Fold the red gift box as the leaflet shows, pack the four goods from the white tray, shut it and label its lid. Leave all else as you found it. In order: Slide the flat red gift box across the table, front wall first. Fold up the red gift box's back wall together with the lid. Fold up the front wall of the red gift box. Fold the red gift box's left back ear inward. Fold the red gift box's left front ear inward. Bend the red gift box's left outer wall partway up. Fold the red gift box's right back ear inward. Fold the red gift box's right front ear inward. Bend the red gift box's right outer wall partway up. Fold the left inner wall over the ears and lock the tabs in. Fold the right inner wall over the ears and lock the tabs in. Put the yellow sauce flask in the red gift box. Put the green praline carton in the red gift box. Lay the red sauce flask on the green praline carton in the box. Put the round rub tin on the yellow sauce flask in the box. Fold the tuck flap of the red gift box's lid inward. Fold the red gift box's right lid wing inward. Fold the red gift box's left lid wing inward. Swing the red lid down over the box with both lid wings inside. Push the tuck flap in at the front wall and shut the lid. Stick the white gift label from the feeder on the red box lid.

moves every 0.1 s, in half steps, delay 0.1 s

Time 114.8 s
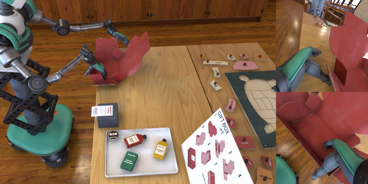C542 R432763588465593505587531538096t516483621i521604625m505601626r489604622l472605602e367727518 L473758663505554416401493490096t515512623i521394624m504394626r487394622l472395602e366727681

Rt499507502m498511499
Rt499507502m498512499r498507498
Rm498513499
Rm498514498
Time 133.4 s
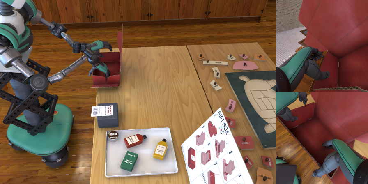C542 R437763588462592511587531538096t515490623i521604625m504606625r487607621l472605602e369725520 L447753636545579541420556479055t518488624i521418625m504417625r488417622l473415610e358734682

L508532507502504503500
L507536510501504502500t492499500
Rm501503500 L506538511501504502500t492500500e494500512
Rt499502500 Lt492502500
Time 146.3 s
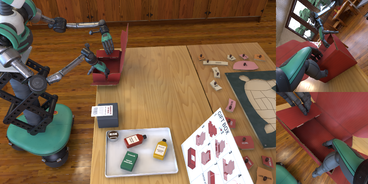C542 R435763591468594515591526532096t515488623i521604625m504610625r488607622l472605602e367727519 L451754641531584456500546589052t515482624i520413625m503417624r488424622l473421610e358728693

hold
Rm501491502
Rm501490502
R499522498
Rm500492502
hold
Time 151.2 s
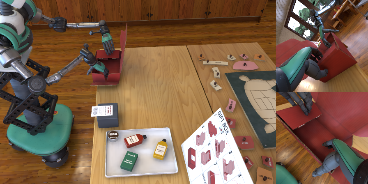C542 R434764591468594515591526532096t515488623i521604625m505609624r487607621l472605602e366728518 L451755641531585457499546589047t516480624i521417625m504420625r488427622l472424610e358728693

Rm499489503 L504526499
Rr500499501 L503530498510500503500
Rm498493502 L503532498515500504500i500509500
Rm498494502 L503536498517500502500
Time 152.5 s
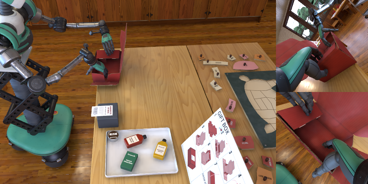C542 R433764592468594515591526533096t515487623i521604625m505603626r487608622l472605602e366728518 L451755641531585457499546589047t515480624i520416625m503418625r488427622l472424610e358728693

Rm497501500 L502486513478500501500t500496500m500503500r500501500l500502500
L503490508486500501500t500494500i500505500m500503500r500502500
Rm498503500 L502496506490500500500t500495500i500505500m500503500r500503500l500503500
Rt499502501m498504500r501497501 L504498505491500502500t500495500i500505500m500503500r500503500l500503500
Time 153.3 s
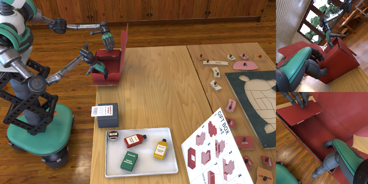C542 R433764591468594514591526533096t515486622i521604625m504603626r488608621l472605602e366728518 L451752645531574440499564577032t515476624i521430625m504428625r488432622l472429610e358729691

Rm498507499 L504504505493500500500t500496500m500502500r500502500l500502500
L502510503i500503500m500502500r500502500l500502500
Rm499508499r500497501 L502514503t500496500m500502500r500502500l500502500
Rm499509499 L502514503503500500500t500496499i500505499m500502500r500502500l500503500
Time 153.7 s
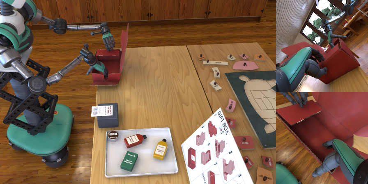C542 R433764592468594515591526533096t515489623i521604625m503603625r488607621l472605602e366728518 L451752646531571436499567574026t515472624i521431625m504431625r488435622l472433610e358730691

Rt500501500r499497501 L504514505i500507499m500502500r500502500
Rm499510499 L505514506504500502500t501499500
L503514508506500501500t500498500i500507499
Rt500499500m499510500r499496502 L504514509
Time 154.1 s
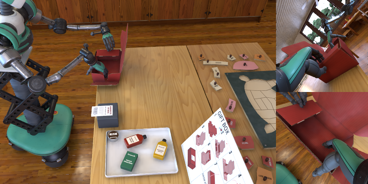C542 R433764591468594514591526533096t515489623i521604625m503604625r488607621l472605602e366728518 L451752646531571437499567574024t515470623i521429626m504432625r488437622l472435610e358729691

Rm499511500 L504516509506500501500
Rm499511499
Rm500511499r498496501
Rm500512498 L504514505502498503500
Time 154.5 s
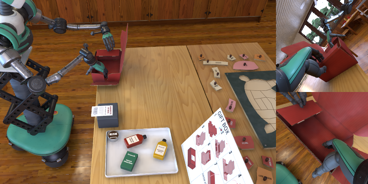C542 R433764591468594515591526533096t515487623i521604625m503605626r488607622l472605602e366728518 L451753647531572438500565576025t515468623i521427626m504430626r488437622l472435610e359729691

hold
hold
R506504501500500500500m500513498 L506504501500500500500
hold
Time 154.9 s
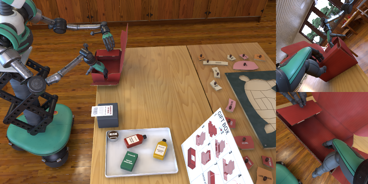C542 R433764591468593515591526533096t515487623i521604625m503605625r488606622l472605602e366728518 L451753647531572438499565576025t515468623i521427626m504429626r488437622l472435610e358729691

Rr500501500
Rm500497500r501503499
Rm500495501
R498506501499500506500m500493501 L501508502
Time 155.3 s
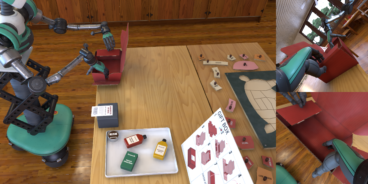C542 R434764592469594515591525533096t515488623i521604625m504615624r487605622l472605602e366728518 L452752647531571438499566575022t515469623i521430626m504432625r488437622l472435610e358729691

R494512499497500510500m500493501 L500514503504500502500
R493518498497498512500m500492502 L501518504506502501500
Rm500491502 L501518504506502501500
R493520498t499501500m500490503
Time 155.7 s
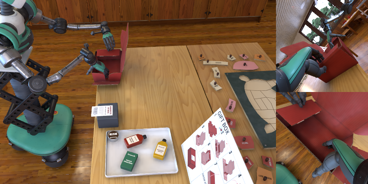C542 R433764592467593514591527533096t515488623i521604625m504613623r488607621l472605602e367727519 L452752648531572438500565576023t515469623i521429626m504431625r488437622l472435610e359729691

Rm499489503
Rt499501500m499489503
Rm499490503
Rt500501500m499490503
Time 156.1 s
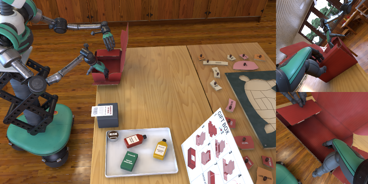C542 R433764592468594514591526533096t515489623i521604625m505608624r488607621l472605602e366728518 L452753648531572438500565576024t515468623i520428626m504431625r488437622l472435610e359729691

Rt500502500r499499501
hold
Rm498492502
Rt500501500
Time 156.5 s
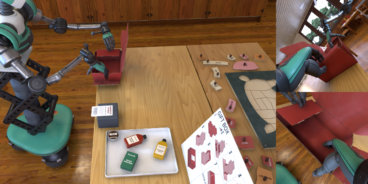C542 R434764592468594514591526533096t515490623i521604625m505607625r488607622l472605602e366728518 L452753648531572438500565576024t515468623i520428626m504431625r488437622l472435610e359729691

hold
Rt500501500r499499500
Rt500501500m499493502
Rt500501500
hold
Rm499495502
hold
hold
Rm499496502r498499500
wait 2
Rm499497501
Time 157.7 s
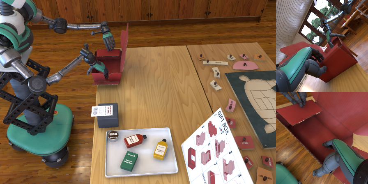C542 R433764592468594514591526533096t516492623i521604625m504605625r486607621l472605602e366728518 L452753648531572438500565576024t515468623i520428626m504431625r488437622l472435610e359729691

Rr500500501
hold
Rm499498501
Rr501500500
hold
hold
Rm499498501
hold
hold
Rm498499501
hold
hold
Rr501499500
hold
Rm498500501
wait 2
R502500499498498494500
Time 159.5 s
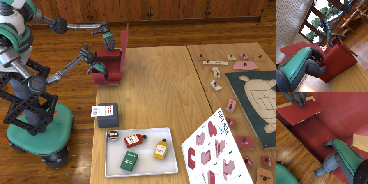C542 R433764592468594514591526533096t516492623i521604625m504606625r488607621l472605602e366728518 L452753648531572438500565576024t515468623i520428626m504431625r488437622l472435610e359729691

R508480497499496478500
R512462496502496469500r500501500
R512458496502498466500t500498500m501501499
R508466494501502464500t500496500
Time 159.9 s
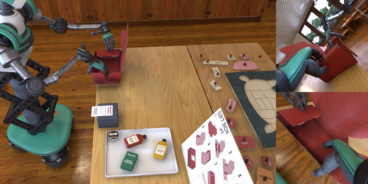C542 R435759591484598514593510535096t515492623i521604625m503606626r488607621l472605602e363728513 L452753648531572438500565576024t515468623i521428626m504430625r488437622l472435610e359729691

R504474492498506464500
R500478490498508464500
R498480491500508467500
R499488496500504480500
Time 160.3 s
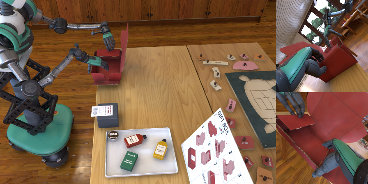C542 R437754589508599513594488531096t515488623i521604625m504607625r488607621l472605602e358728509 L452753648531572438500565576024t515468623i521428626m504430625r488437622l472435610e359729691

R500496500500502493500
hold
R503502500
hold
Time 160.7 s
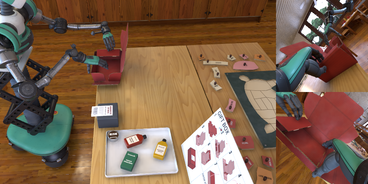C542 R437752588518598513593479529096t515488623i521604625m504607625r488607621l472605602e356729508 L452753648531572438500565576024t515468623i521428626m504430625r488437622l472435610e359729691

hold
R503502500
R506502501
hold
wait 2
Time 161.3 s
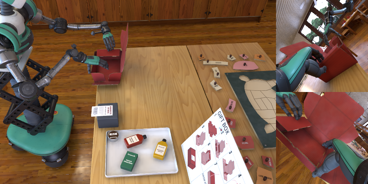C542 R437752588518598513593479529096t515488623i521604625m504607625r488607621l472605602e356729508 L452753648531572438500565576024t515468623i521428626m504430625r488437622l472435610e359729691

hold
Ri501504498m500505499r499504499l499502499
Ri502507497m501516495r498515494l496505496
Ri503507497m501516495r497515493l495504497
Rm500516494r497515492l496504497
Ri501507497m500511495r498514491l498504497
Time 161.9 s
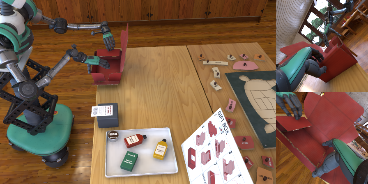C542 R437752588518598513593479529096t515488623i523607624m504622621r485622615l469607601e356729508 L452753648531572438500565576024t515468623i521428626m504430625r488437622l472435610e359729691

Rm500509496r499512492
Ri500507497m500506498r499508494l499505497
Ri500507497m500505499
Ri501506497m500505498l498504496
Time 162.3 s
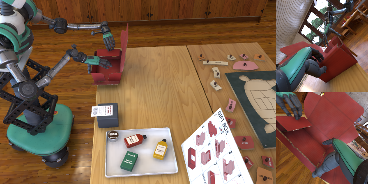C542 R437752588518598513593479529096t515488623i523613621m504634616r484636606l467611598e356729508 L452753648531572438500565576024t515468623i521428626m504430625r488437622l472435610e359729691

Ri501506496m500505497l498505495
Ri501506496m500504497l498507494
Ri500506496m500503499l498507493
Ri500506496
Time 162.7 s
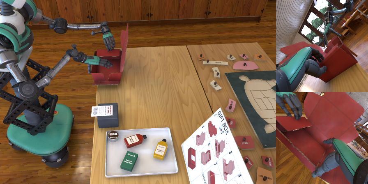C542 R437752588518598513593479529096t516488623i524617619m504640613r483637605l465617593e356729508 L452753648531572438500565576024t515468623i521428626m504430625r488437622l472435610e359729691

Ri500506496l499503497
Ri501506496
Ri501506496l499503496
Ri501506496
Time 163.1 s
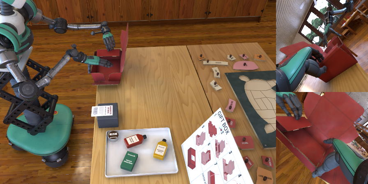C542 R437752588518598513593479529096t516488623i524620618m504641613r483637605l464621588e356729508 L452753648531572438500565576024t515468623i521428626m504430625r488437622l472435610e359729691

Ri500506496
Ri500506496
Ri500506496l499503497
Ri501506496
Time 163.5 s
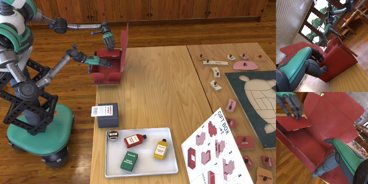C542 R437752588518598513593479529096t516488623i524624615m504641613r483637605l464620589e356729508 L452753648531572438500565576024t515468623i521428626m504430625r488437622l472435610e359729691

Ri501506496
Ri501505495l500500499
Ri500505495
Ri501508493l499501499
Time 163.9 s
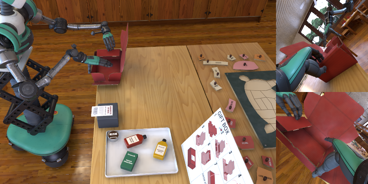C542 R437752588518598513593479529096t516488623i525631610m504641613r483637605l463622588e356729508 L452753648531572438500565576024t515468623i521428626m504430625r488437622l472435610e359729691

hold
hold
Rl500500499
Ri500501499l500499501
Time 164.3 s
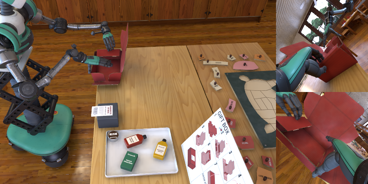C542 R437752588518598513593479529096t515488623i526639603m504641613r483637605l463622587e356729508 L452753648531572438500565576024t515468623i521428626m504430625r488437622l472435610e359729691

Rl501499501
hold
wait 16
R507502492497516502500
R511502484494530505500
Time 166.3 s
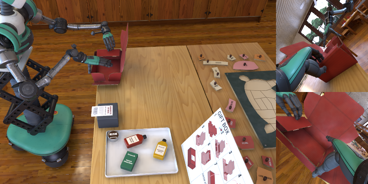C542 R437752588518598513593479529096t515488623i526639602m504641613r483637605l464621588e356729508 L452753648531572438500565576024t515468623i521428626m504430625r488437622l472435610e359729691

R512502483492538506500
R512504483490538507500
R511504484492534509500
R511504484493528508500
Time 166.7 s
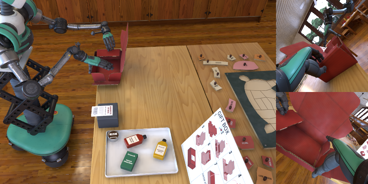C542 R439753584515599503599485503096t516487623i526639602m504641613r483637605l464621588e360732515 L452753648531572438500565576024t515468623i521428626m504430625r488437622l472435610e359729691

R510504490496518508500
R509506496497506510500e516492511
R508506501498500511500
R508506501500500510500
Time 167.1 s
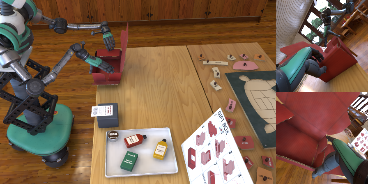C542 R440753582509600499599491493096t516486622i526639602m504641613r483637605l464621588e362731518 L452753648531572438500565576024t515468623i521428626m504430625r488437622l472435610e359729691

R506506501500500507500
Rm500499500
hold
Rm501498501
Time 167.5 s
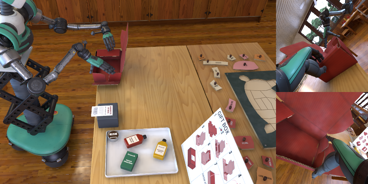C542 R441754582504600499600495493096t516486622i526639602m504642612r483637605l464621588e364731519 L452753648531572438500565576024t515468623i521428626m504430625r488437622l472435610e359728691

Rm502497502
Rm502496503
Rm502495503
hold
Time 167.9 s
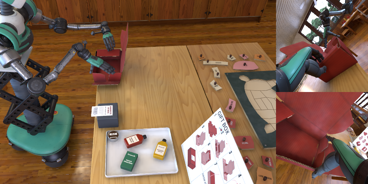C542 R441754582505600499600495493096t516486622i526639602m505641612r483637605l464621588e364731519 L452753648531572438500565576024t515468623i521428626m504430625r488437622l472435610e359729691

hold
hold
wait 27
Ri499497503m498493505r501494504
Ri498488510m497485509r502487509
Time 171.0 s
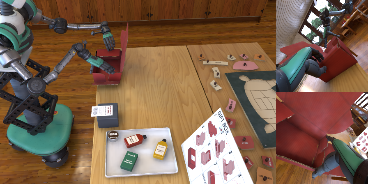C542 R441754582505600499600495493096t516486622i526639602m506640613r483637606l464621588e364731519 L452753648531572438500565576024t515468623i521428626m504430625r488437622l472435610e359729691

Rm498485509
Rt499502501i499492507m500487508
Rt499504501m501496502 Lt501498500i500508499m500503500r500502500l500502500
Rt500505501m501498501
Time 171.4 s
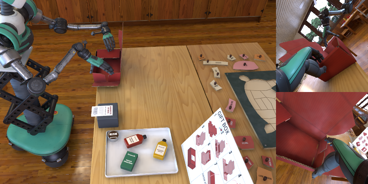C542 R441753582505600499600495493096t516487623i524628612m504632618r485624614l464621588e364731519 L452754648531573439500565576022t515468623i521431626m504432625r488437622l472435610e359729691

Rt500504501
Lt500498499m500501499
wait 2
Lm500501500
hold
L500508500504498502500
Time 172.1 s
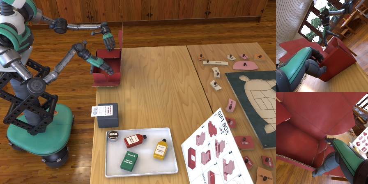C542 R441754582505600499600495493096t516489623i524627613m504633617r485624614l464621588e364731519 L452754648531573439500564577021t515468623i521431626m504433625r488438622l472437610e359729691

L501506494518498501500
L503504490533498500500
L505504486538498501500
L504506485538498501500i500505499r500501499
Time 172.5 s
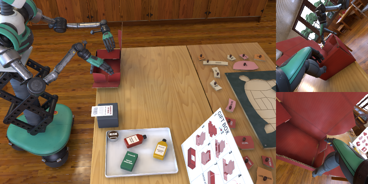C542 R441754582505600499600495493096t516489623i524627613m504633617r485624614l464621588e364731519 L452753647531581450499553585020t515468623i521433626m504434625r488439622l472437610e358728693

L503510488538498501500
L503510490536498501500t500496500i500504499m500502500l500501500
L502508493523498500500i500504499
Lt501495499i500504499m500502500
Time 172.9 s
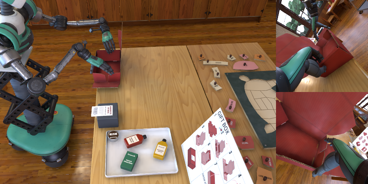C542 R441754582505600499600495493096t516489623i524627613m504633617r485624614l464621588e364731519 L452755645531591472498530595016t515467623i521436625m504435625r488440621l472438610e359725695

Lt501494498i500505499m500503499l501502500
hold
Lt500497500i500503500m500501500
Lt500500501i500502500r500499500
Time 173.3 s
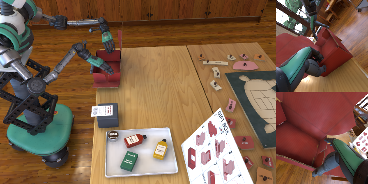C542 R441754582505600499600495493096t516489623i524627613m504633617r485624614l464621588e364731519 L452755645531591474497529596013t515466623i521437625m504437625r488439621l473440610e359725696

L502506499503500500500t500501500i500501500
L502512496511500502500t500501500m500499500
L502516493521500502500t501501500r500499501
L501518492526500501500t501501500i500501500
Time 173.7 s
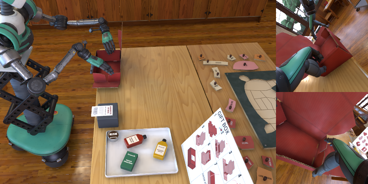C542 R441754582505600499600495493096t516489623i524627613m504633617r485624614l464621588e364731519 L452756644531593478497524597017t515468624i521436626m504436625r488438621l473440610e359724695

L501520492523500500500t501501500
L501522492520502500500r500501500
L501526492518500501500
L501526494513500500500
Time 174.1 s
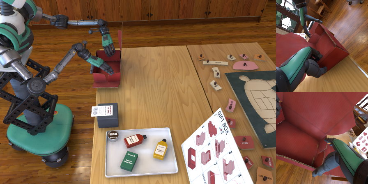C542 R441754582505600499600495493096t516489623i524627613m504633617r485624614l464621588e364731519 L452760643531595493498508600020t515471624i521436626m504436625r488438622l473440610e361723694

L502522496507500500500t500499500
L500522497506500501500
L500520497506500501500
hold
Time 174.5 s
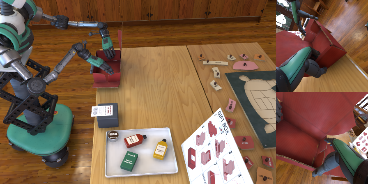C542 R441754582505600499600495493096t516489623i524627613m504633617r485624614l464621588e364731519 L452765643530595499497502600021t515472624i521436626m504436625r488439622l473440610e362723693

hold
L500502500
L501504502497500500500t501493499i500503499m500501500r500501500
L501504502494500499500t502488497i500504499m500502499
L500502503493500500500t502485496i500505499m500503499r500502499
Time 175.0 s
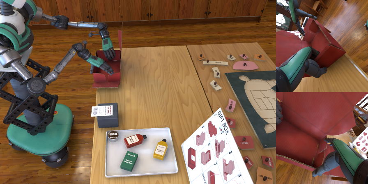C542 R441754582505600499600495493096t516489623i524627613m504633617r485624614l464621588e364731519 L452765643530595499498501600020t515471624i521436626m504436625r488439622l473440610e362724693

L500502503493500500500t502485495r500502499
L501502502493500500500t502487496i499505499m500502500
L501500502493500500500t501489496i499506498m500502499r500502499
L501500502493500500500t501496499i500503499m500501500
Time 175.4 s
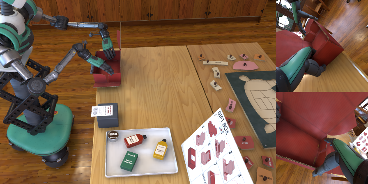C542 R441754582505600499600495493096t515490623i524627613m504633617r485624614l464621588e364731519 L452766644530595495498506600007t516461622i521440625m504439624r488440621l473440610e361724693

L500500503494500499500t501495499i500503499
L501500504494500499500t501492498i500504499l500501499
L501500504493500500500t501490496i500505498m500502499
hold
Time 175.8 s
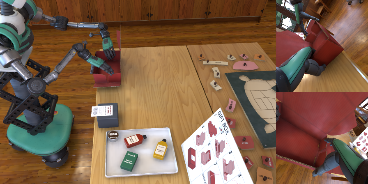C542 R441754582505600499600495493096t516490623i524627613m504633617r485624614l464621588e364731519 L452766644530595490498511599005t516460622i521440625m504439624r487440621l473439609e360725693

Lt501489496i500508498m500505499
hold
Lr500503499
Lt501488496i499508497
Lm501505498
Rt489503499
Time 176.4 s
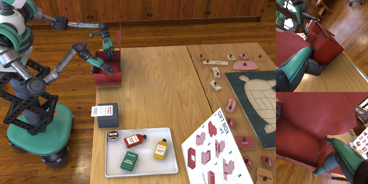C542 R441754582505600499600495493096t516490623i524627613m504633617r485624614l464621588e364731519 L452766644530595488498513599004t515460622i521441625m504441625r487440621l473439609e360725693

Rt487504499
Rt491503499
Rt499500500
Rt503499500
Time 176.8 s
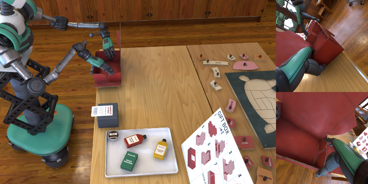C542 R441754582505600499600495493096t504493622i524627613m504633617r485624614l464621588e364731519 L452766644530595488498513599004t515460622i521441625m504441625r487440621l473439609e360725693

hold
Rt501499500
Rt501500500
Rt502503501
Rt502504502
Rt501499500
